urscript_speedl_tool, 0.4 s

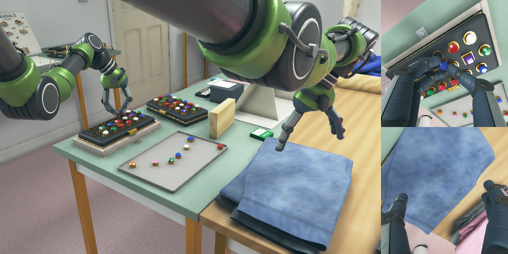R 281 343 670, 12 98 15, 97 -15 20, 126, tips 0 -75 146, 12 74 147, -12 74 147. L -260 418 1040, 1 100 0, 95 -1 32, 4, tips 0 12 144, 12 -14 146, -12 -4 144. Camera 503, 0 42 91, 100 1 0

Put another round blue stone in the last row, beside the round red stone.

speedl(in_tool([0.000, 0.000, 0.000, 0.00, 0.00, 0.00]), a=5) # right
rq_move(0) # right
set_thumb([0.000, 0.000, 0.000]) # right
set_index([0.000, 0.000, 0.000]) # right
set_middle([0.000, 0.000, 0.000]) # right
speedl(in_tool([0.007, -0.007, 0.011, -0.01, 0.00, -0.02]), a=5) # left
rq_move(255) # left
set_thumb([0.000, 0.000, 0.000]) # left
set_index([0.000, 0.003, -0.001]) # left
set_middle([0.000, 0.000, 0.000]) # left
